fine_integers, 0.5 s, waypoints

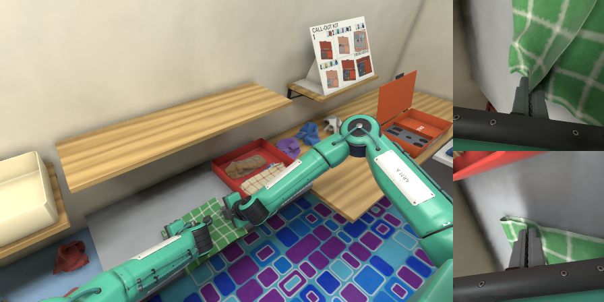R 685 -62 858, 73 4 -69, -69 3 -72, 2. L 693 164 859, 70 21 -68, -70 3 -71, 2. Base. Camera 184 281 1605, 64 -46 -61, -58 -81 -1
68507,-6160,85818,-17165,17384,-6975,199,69295,16360,85881,-17347,16335,-5180,189,0,0,0

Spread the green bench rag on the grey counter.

68538,-6128,85614,-17250,17475,-6875,490,70242,16557,85466,-17386,16392,-5091,0,11,-9,0
